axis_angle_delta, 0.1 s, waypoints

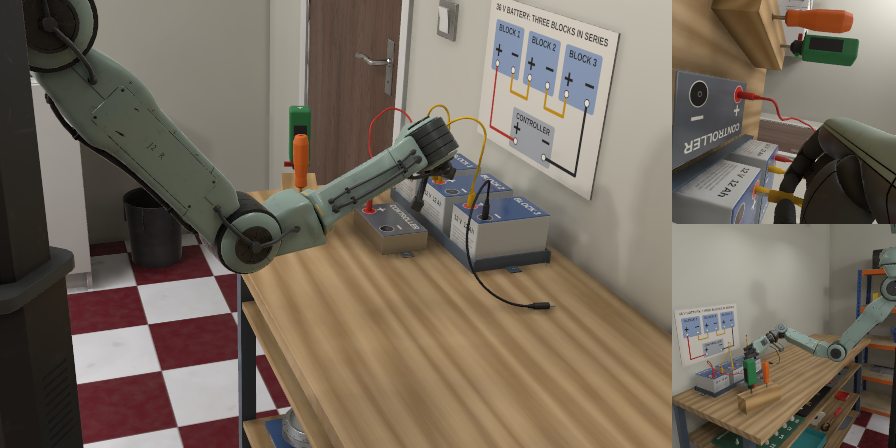R 738 -362 995, 77 -38 -51, 48 88 6, 0, tips 21 42 128, 25 65 130, 8 54 76, -14 51 67. Base. Camera -733 -627 1530, 87 27 -40, 32 -95 4

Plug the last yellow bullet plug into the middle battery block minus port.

position: 1.9 -0.9 0.4; rotation: -0.78 0.59 0.23 1.5; thumb: 0.5 2.2 -1.2; index: 0.5 -2.1 -1.4; middle: 0.0 0.0 0.0; ring: 0.0 0.0 0.0
base: 0.0 0.0 0.0
